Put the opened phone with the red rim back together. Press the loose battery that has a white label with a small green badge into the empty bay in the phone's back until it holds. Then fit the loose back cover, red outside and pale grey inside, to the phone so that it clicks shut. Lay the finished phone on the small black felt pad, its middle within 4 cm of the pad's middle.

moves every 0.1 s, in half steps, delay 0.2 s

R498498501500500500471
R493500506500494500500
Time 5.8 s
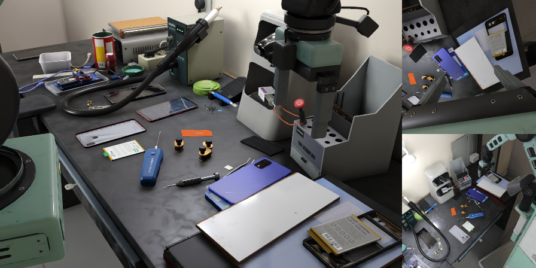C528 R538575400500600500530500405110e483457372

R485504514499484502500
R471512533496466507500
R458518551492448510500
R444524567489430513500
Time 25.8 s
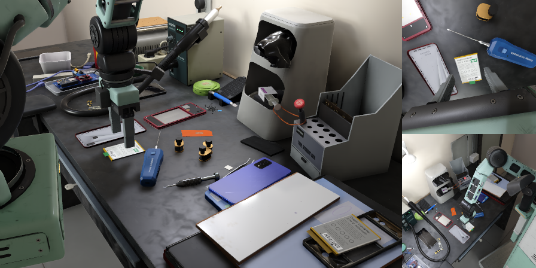C528 R457618458499600499550500413069e478490412

R500520500
R500510500
R498504501
hold
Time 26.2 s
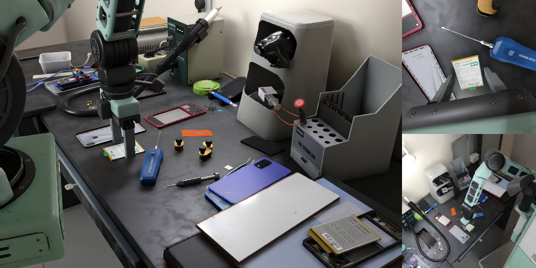C528 R457623458500600500549500413069e477493415

hold
hold
R499498498499500498497
hold
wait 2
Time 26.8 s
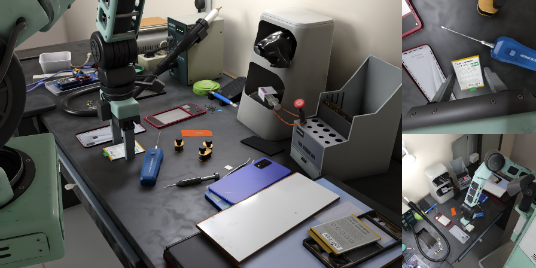C528 R457623458500600500549500413069e477493415

R498500501500500500497
hold
R498500501500500500497
hold
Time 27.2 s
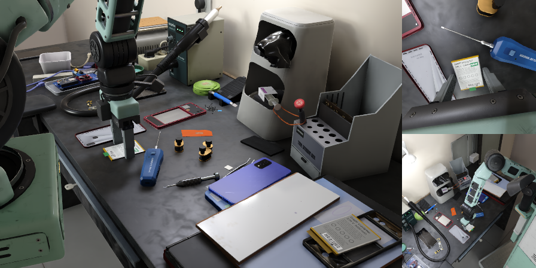C528 R457623458500600500549500413063e477493415

R499498498500500500497
hold
R500498500500500500497
hold
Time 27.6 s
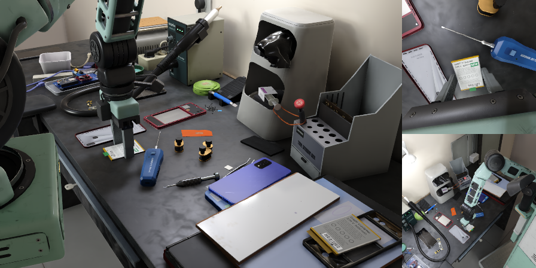C528 R457623458500600500549500413058e477493415

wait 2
R500490500
R501480504
R509466516500498500500
R519458532
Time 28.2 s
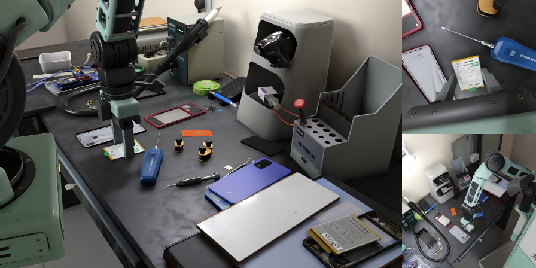C528 R458622458500600500549500413057e477492414

R531460554500496500500e532510489
R540470570500494500500
R550484584500492500500
R554494591500492500500
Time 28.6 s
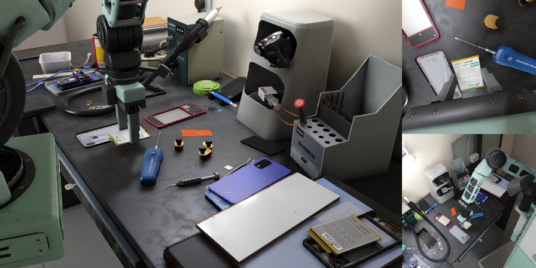C528 R462615466500600500551500414057e482494413

R555502597500490500500
R555504595502490499500
R551504588502490499500
R546502577502492499500
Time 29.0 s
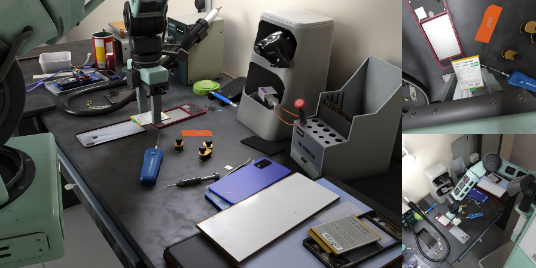C528 R473614485500600499557499418057e485508417

R532500558
R521500538502496499500
R511498518
hold
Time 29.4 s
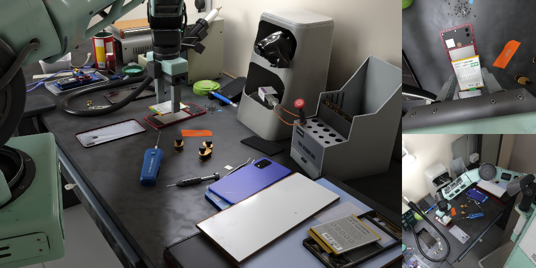C528 R481615498499600500560500420057e482520422

R498498501
hold
hold
R498504499
R498510499
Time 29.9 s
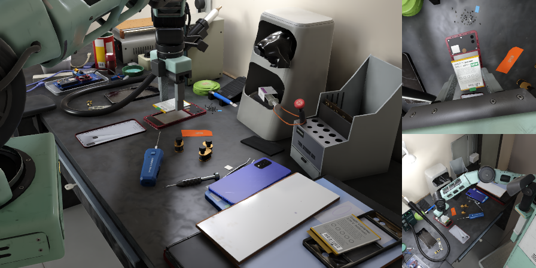C528 R482615500500600500561500421057e482521422

R498518499
R499522498
R500522500
R498518501
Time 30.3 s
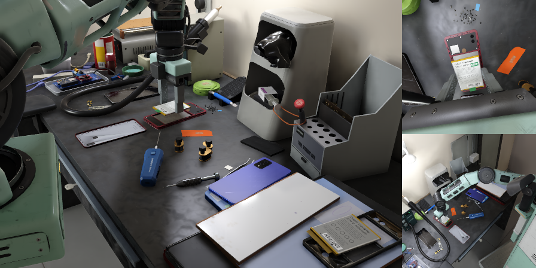C528 R482618500500600500561500421057e482523423

R498512501
R498506499500502500508
hold
hold
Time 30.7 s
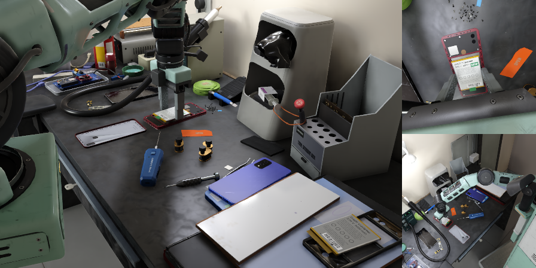C528 R482621500500600500561500421057e481525423

hold
hold
hold
hold
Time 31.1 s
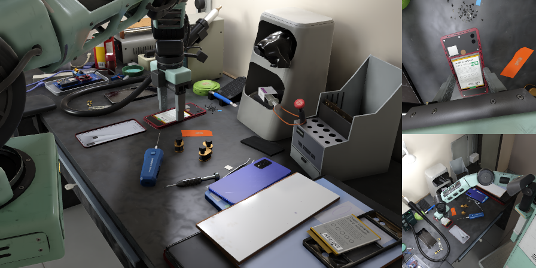C528 R482621500500600500560500420065e481525423

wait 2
R499496498500500500460
R499496498500500500460
R500498500500500500460
hold
R498498499500500500464
hold
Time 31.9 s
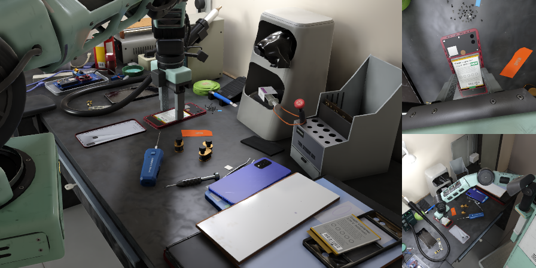C528 R482621500500600500560500420026e481525423

hold
hold
hold
R500502500
